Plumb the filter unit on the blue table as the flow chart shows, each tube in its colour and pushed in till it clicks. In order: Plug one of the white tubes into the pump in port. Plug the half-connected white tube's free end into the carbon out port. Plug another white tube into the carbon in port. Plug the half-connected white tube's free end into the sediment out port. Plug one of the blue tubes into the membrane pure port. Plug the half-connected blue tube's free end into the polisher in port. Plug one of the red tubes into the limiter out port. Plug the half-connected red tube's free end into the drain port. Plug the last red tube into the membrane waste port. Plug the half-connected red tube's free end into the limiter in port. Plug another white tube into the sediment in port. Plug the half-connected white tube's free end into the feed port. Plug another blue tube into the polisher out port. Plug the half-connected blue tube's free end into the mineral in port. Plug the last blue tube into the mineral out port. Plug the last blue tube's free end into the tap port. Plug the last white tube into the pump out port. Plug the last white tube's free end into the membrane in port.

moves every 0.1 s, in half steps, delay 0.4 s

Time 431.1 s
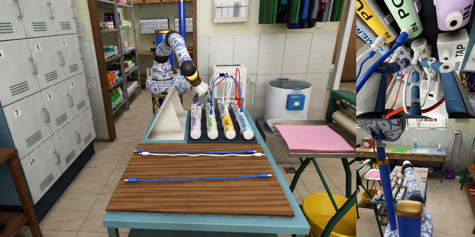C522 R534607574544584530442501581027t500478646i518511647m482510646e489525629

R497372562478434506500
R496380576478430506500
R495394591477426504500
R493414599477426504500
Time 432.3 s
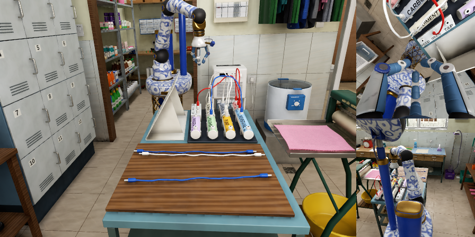C522 R526559618501599516407507465026t500479646i518511647m482510646e484481672

R498626557486458504500
R503632545488462503500
R513632530487460501500
R522626515485458502500
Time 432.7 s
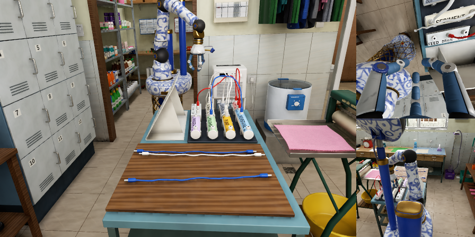C522 R524575642494600499432495427031t500476646i521512647m480512646e476474691

R540612497484452500500
R553594483482450501500
R548568479484458500500
R536544482488470500500
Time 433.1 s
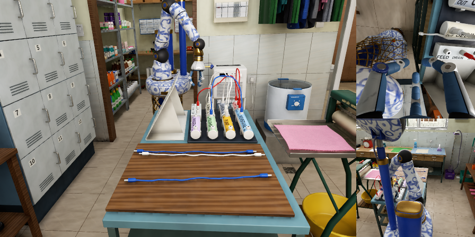C522 R526603649493599487456486411032t500476646i521512647m480512646e484477686

R520520486493484500500
hold
hold
hold
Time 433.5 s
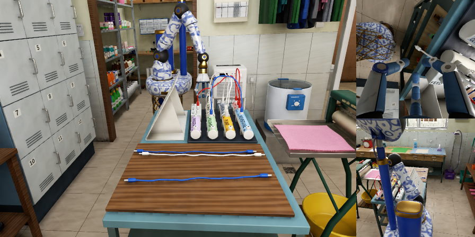C522 R535620647498597476486476404032t500476646i521512647m480512646e504486680

hold
hold
R499518498494498501500
R498542497487496505500
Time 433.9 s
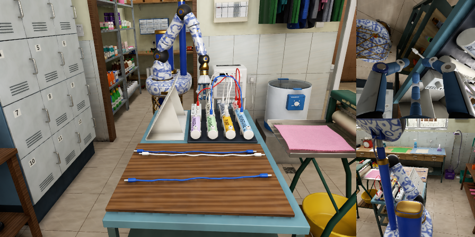C522 R537622645499596474491474404032t500476646i521512647m480512646e508488681

R496570498478494510500
R494584494473494513500
R495580487477494511500
R496570477482494506500
R496562473
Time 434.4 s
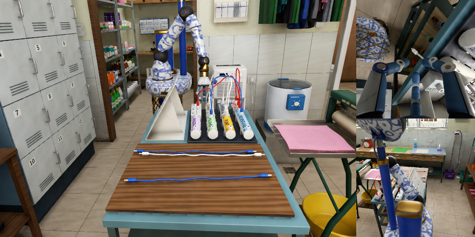C522 R536626645498595470492470405032t500476646i521512647m480512646e514491684

R498554473496498500500t500502500i497499500m501499500
R497540479t500504500i495498500m503498500
R497528483t500504500
R498514492t500504500i495497500m503498500
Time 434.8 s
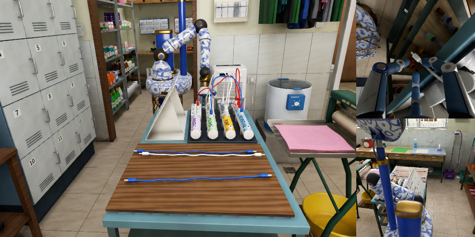C522 R535642641492590456499456410032t500476646i521512647m480512646e537514707

Rt500504500i496497500m503498500
Rt500504500i496497500m503498500
R500500500t500504500i495497499m504498500
Rt500504500m504498500
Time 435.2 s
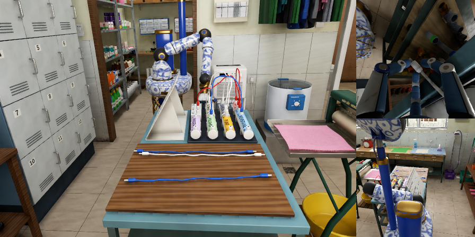C522 R534651637492589455500455411025t500479646i517510647m482511646e544528710

Rt500502500i499500500m501499500
Rt500508496i489494494m510494494
Rt500516491i479488486m520488487
Rt500522486i472484478m527484479
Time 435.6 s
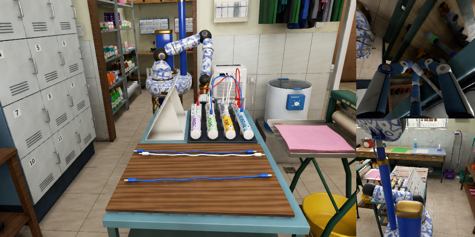C522 R534652636492589455500454411016t500484646i513507647m485509646e544529711

Rm526485481
Rt500520488i474486480
Rt500519489
hold
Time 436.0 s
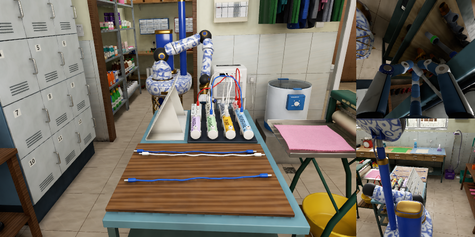C522 R534652636492589455500454411013t500486646i511506646m486508646e544529711

hold
Rt500512494i483491490m517491490
Rt500502499i497498499m503498499
Rt500499500i501500500m499500500
Rt500499500i501501500m499501500
hold
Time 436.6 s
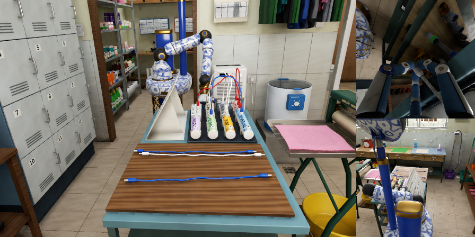C522 R534652636492589455500454411010t500487645i510505645m487507645e544529711

Rt500500499i500500499
R500496500
R502488499
R503484498t500504499i493497497m506496497
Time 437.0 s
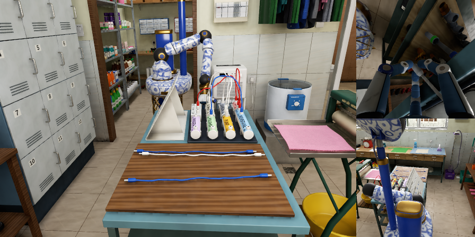C522 R534652636492589455500454411015t500485646i513506646m485509646e544529711

R502490499t500512494i482491490m517490490
Rt500520489i474486481m526486482
hold
hold
